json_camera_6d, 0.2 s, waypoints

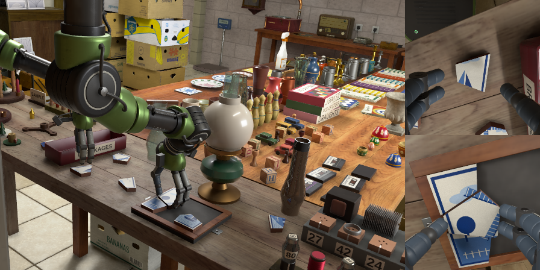R -91 166 1169, -7 94 34, 72 29 -63, 59, tips 0 -38 145, 12 39 147, -12 37 147. L -363 56 1306, -9 93 34, -47 -34 81, 67, tips 0 43 146, 12 -41 147, -12 -41 147. Base. Camera 1380, 9 -93 -34
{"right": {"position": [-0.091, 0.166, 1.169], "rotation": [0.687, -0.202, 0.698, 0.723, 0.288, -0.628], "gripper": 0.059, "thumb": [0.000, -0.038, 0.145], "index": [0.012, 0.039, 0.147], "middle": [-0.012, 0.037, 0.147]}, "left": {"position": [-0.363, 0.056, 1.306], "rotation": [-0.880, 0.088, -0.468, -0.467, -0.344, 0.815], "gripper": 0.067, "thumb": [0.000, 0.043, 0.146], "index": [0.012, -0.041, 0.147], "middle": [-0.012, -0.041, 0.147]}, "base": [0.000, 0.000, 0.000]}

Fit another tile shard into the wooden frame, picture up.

{"right": {"position": [-0.095, 0.166, 1.172], "rotation": [0.687, -0.203, 0.698, 0.723, 0.288, -0.628], "gripper": 0.045, "thumb": [0.000, -0.027, 0.144], "index": [0.012, 0.029, 0.146], "middle": [-0.012, 0.027, 0.146]}, "left": {"position": [-0.363, 0.056, 1.306], "rotation": [-0.880, 0.087, -0.468, -0.467, -0.344, 0.814], "gripper": 0.067, "thumb": [0.000, 0.043, 0.146], "index": [0.012, -0.042, 0.147], "middle": [-0.012, -0.041, 0.147]}, "base": [0.000, 0.000, 0.000]}
